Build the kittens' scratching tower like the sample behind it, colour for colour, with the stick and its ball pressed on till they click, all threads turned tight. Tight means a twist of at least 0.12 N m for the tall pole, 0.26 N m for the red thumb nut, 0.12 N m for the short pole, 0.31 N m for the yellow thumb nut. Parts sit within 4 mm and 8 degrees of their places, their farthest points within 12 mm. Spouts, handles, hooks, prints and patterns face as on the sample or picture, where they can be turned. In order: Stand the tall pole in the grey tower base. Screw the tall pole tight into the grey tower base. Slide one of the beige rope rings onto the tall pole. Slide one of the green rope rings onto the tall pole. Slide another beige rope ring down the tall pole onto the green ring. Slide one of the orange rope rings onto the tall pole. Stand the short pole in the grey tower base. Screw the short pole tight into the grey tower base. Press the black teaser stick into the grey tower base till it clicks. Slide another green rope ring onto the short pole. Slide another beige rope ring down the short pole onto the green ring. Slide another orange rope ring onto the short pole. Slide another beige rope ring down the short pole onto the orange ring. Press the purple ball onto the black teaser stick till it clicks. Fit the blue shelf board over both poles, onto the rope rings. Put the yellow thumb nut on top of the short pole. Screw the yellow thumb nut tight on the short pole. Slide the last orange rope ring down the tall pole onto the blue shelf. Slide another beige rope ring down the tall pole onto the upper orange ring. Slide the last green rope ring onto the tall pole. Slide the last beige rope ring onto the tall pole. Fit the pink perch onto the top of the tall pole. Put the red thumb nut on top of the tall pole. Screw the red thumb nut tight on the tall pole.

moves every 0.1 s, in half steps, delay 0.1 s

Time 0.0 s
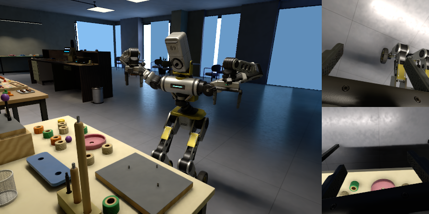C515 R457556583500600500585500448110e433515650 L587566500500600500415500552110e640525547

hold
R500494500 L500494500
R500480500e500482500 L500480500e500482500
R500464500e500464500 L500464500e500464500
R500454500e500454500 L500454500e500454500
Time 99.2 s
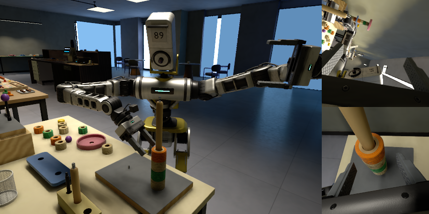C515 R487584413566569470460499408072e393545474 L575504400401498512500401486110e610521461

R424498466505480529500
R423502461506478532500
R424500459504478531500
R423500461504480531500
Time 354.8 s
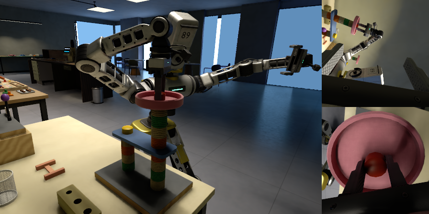C515 R499535412500600500465500406037e435505433 L644504480419498442509401490110e628520550

R500502500500610500500
R500502500500610500500
R500502500499608502500e500504496
R500502500499608502500
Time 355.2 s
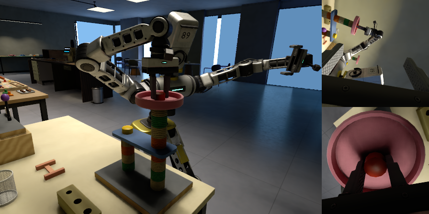C515 R499535411500600500408500461037e435504434 L644504480419498442509401490110e628520550

R500502500499608502500e501502498
R500502500499608502500
R500502500499608502500e501502498
R500502500499608502500
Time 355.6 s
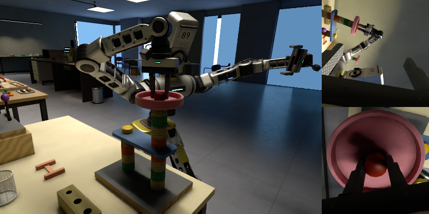C515 R499535411500600500408500539037e435505433 L644504480419498442509401490110e628520550

R500502500500608500500
R502502501500608500500e501500498
R503502499500608500500
R501502498500600500500
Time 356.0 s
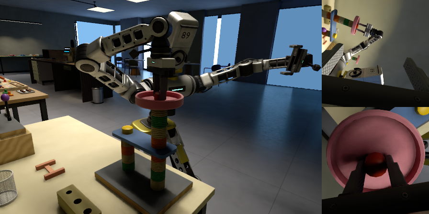C515 R499535412500600500464500593037e435505433 L643504480419498442509401490110e628520550

R501502498500564500500
R501502498500524500500
hold
hold
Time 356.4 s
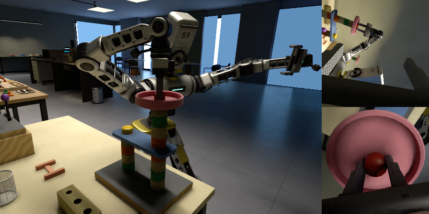C515 R499535412500600500502500600037e434504434 L644504480419498442509401490110e628520550

R503502499500454500511
R503502499500408500500
R501502498500388500500
R498500499500388500500
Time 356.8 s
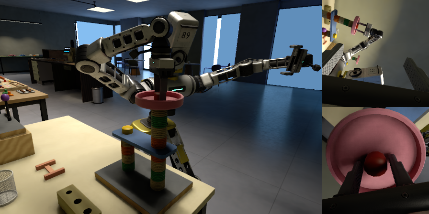C515 R499535411500600500460500592048e435506432 L644504480419498442509401490110e628520550

R499498502500388500500e503510492
R500500500499390502500
R500500500500390500500
R500500500502388501500
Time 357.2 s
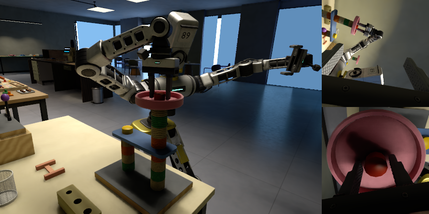C515 R499535411499600499405500533048e435509430 L644504480419498442509401490110e628520549

R500500500500388500500e503510492
R500500500500390500500
R500500500500390500500e499498502
R500500500500388500500
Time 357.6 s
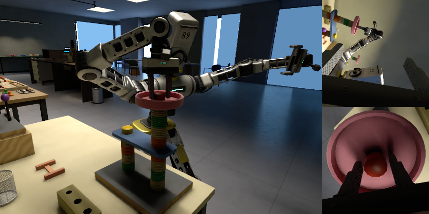C515 R499535411499600500412499453048e436511428 L644504480419498442509401490110e628520549

R500500500500388500500e499498502
R500502500502388501500e499498502
R500500500500388500500
R500498500500390500500e500500500
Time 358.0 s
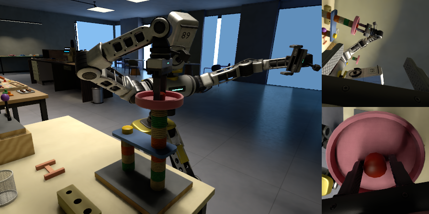C515 R499535411499600500476500403048e436511428 L644504480419498442509401490110e628520550

R500500500500390500500e499498502
R502500501500388500500e500500500
R500502500502388501500e500500500
R498500499502390501500
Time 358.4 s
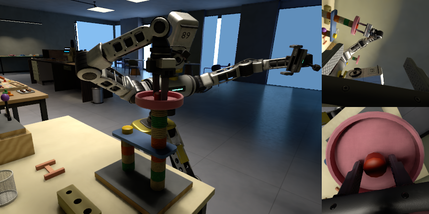C515 R499535411500600500555500416048e436511428 L644504480419498442509401490110e628520550

R500498500500390500500e500498500
R500500500500388500500e498496503
R500500500500388500500e499498502
R500502500500388500500e499498502
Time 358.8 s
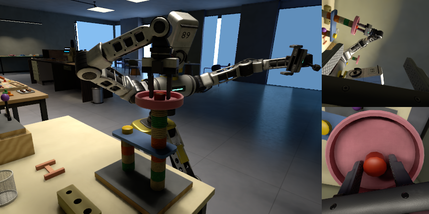C515 R499535411500600500600500493048e436511428 L644504480419498442509401490110e628520550

R500500500500390500500
R500500500500390500500
R500500500502388501500e504510493
R500500500502396501500
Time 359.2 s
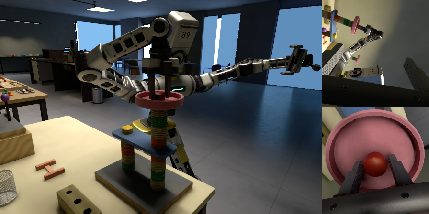C515 R499535411500600500573500569048e436513427 L644505480419498442509401490110e628520550

R500498500500434500500
hold
hold
R500502500500500500483
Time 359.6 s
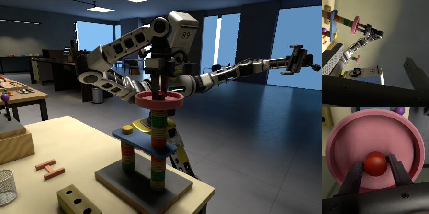C515 R499535411500600500550500587048e437513426 L644504480419498442509401490110e628520549

hold
R500500500
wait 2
R500500500500500500492
R498502499500508500500
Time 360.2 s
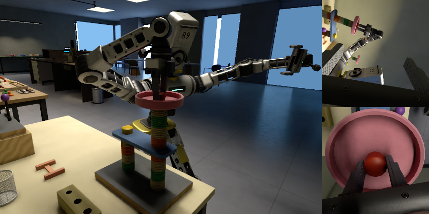C515 R499535411500600500549500587037e437514426 L644504480419498442509401490110e628520549

R498502499500546500500e496492507
R498502499499588502500
R500502500499608502500
R500502500500612500500e496488510
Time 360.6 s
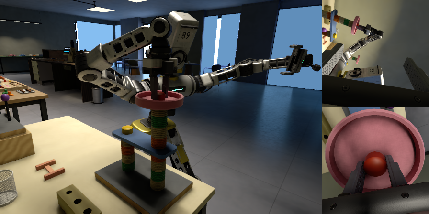C515 R499535411500600500581500558037e436512427 L644504480419498442509401490110e628520550

R500502500500612500500
R500500500499610502500
R500500500500610500500e495486511
R500500500500612500500
